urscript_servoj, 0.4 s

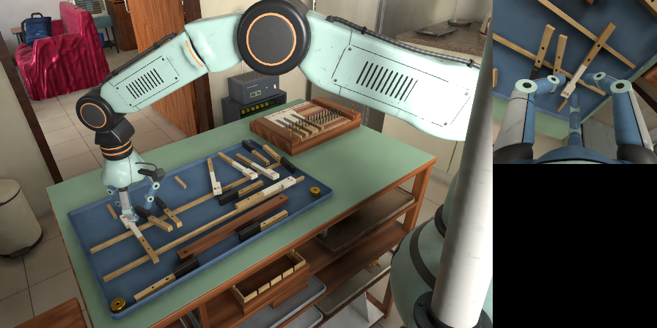R joints -41 58 56 -5 62 -48, 493 440 913, 1 -1 -100, -3 100 -1, 34, tips 0 -25 147, 21 12 146, -21 13 147. Torso joints 305. Base. Camera -159 560 1415, 70 -46 -55, -57 -82 -5
servoj([-0.7219, 1.0111, 0.9740, -0.0907, 1.0828, -0.8383])
rq_move(195)
set_thumb([0.000, -0.025, 0.147])
set_index([0.021, 0.012, 0.146])
set_middle([-0.021, 0.013, 0.147])
set_torso([0.305])
set_base([0.000, 0.000, 0.0000])

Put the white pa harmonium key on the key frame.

servoj([-0.7406, 1.0907, 0.9229, -0.0893, 1.0499, -0.8192])
rq_move(194)
set_base([0.000, 0.000, -0.0001])
